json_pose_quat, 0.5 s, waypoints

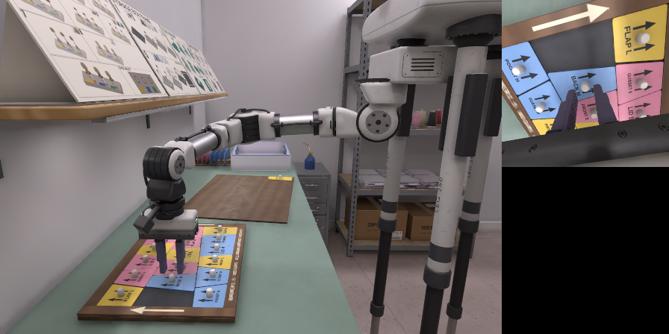R 739 271 49, 0 0 -100, 100 -1 0, 26. Base. Camera 554 872 410, 3 -97 -23, -100 -3 -1
{"arm": {"position": [0.739, 0.271, 0.049], "rotation": [0.002, 0.712, 0.702, -0.001], "gripper": 0.026}, "base": [0.000, 0.000, 0.000]}

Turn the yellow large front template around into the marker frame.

{"arm": {"position": [0.679, 0.098, 0.064], "rotation": [0.001, 0.858, 0.514, 0.001]}}
